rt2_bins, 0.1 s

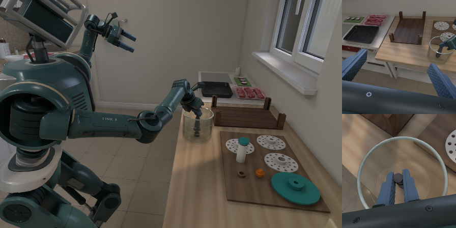R 627 137 140, 53 33 -79, 52 -85 0, 15. L 339 386 443, 88 2 -47, -16 -93 -33, 110. Base. Camera 286 -775 590, 20 88 -43, 98 -21 1

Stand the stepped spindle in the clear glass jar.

0 128 128 126 128 128 128 255 128 128 128 128 128 128 0 128 128 128
